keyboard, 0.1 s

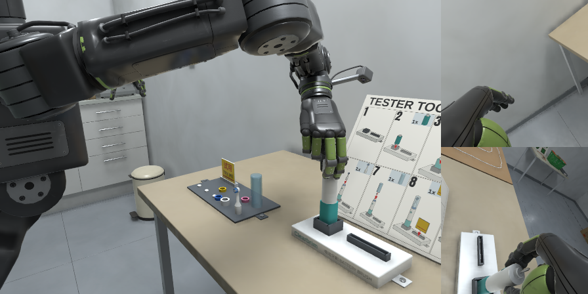R 198 224 581, 0 100 0, -7 0 -100, 19, tips 12 29 123, 26 64 125, 7 62 125, -10 43 56, -22 42 51. L -350 127 1188, 0 100 0, -85 0 -53, 96, tips 15 12 123, 21 -106 124, 4 -106 125, -13 -107 122, -28 -104 102. Base. Camera 379, -1 28 96, 100 5 0

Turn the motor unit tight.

R> x1 thumb -2 -5 0 index 1 4 0 middle 0 3 0
